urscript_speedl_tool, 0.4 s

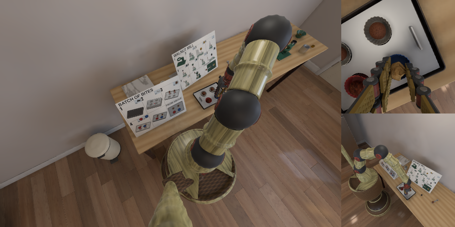R 375 886 560, 0 100 0, 100 0 5, 24. Base. Camera 932, 0 91 41, 100 0 0

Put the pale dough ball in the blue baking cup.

speedl(in_tool([-0.001, -0.007, 0.002, 0.00, 0.00, 0.00]), a=5)
rq_move(187)
set_base([0.000, 0.000, 0.000])
